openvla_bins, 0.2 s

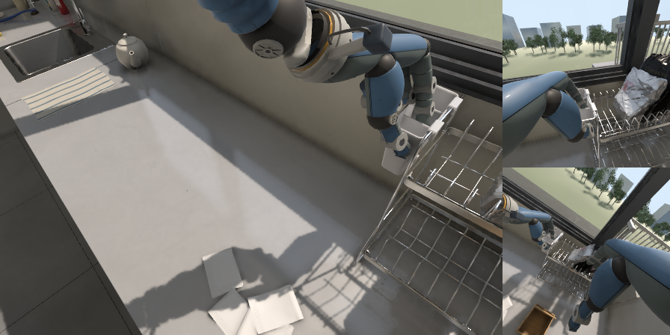R 262 61 159, 7 67 74, 73 -54 42, 154, tips 26 -17 196, 37 167 199, 7 168 200, -22 168 194. L 270 -62 489, 50 73 47, -66 67 -34, 26, tips 27 -39 198, 27 -110 200, 11 -72 101, -19 -69 90. Camera 1523, -7 -67 -74

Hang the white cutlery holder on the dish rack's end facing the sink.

128 128 128 128 128 128 255 128 128 128 128 128 128 128 128 128 128 128 128 128 129 129 123 133 124 17 128 128 128 128 128 128 128 128 128 128 128 128
